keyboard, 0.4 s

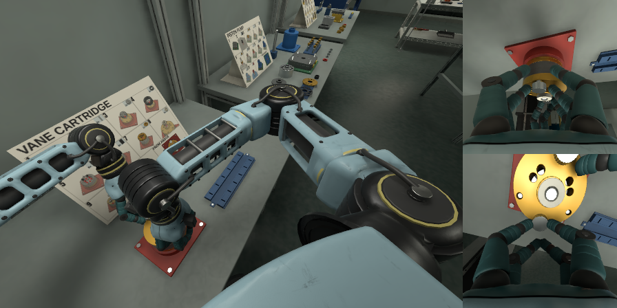R -122 460 139, 0 100 0, 20 0 98, 17, tips 19 -16 130, 19 17 130, -19 6 130, -19 -4 131. L -226 470 200, 32 89 -33, 71 0 70, 29, tips 19 23 131, 19 -22 131, -19 -22 131, -19 23 131. Base. Camera 574, 0 76 65, 100 0 0

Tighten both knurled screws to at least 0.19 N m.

R> x15 L> a4 s11 q34
